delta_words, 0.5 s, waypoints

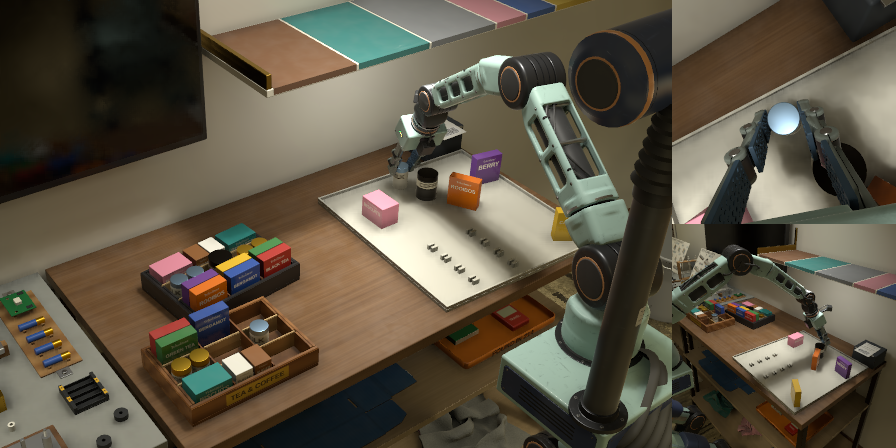R 185 1093 1854, -18 86 47, 93 0 36, 34. Base. Camera 1163, 1 56 83, 100 -3 0

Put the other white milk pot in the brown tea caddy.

R left 5 up 43 near 14 tipaway 0 close 4 B500500500
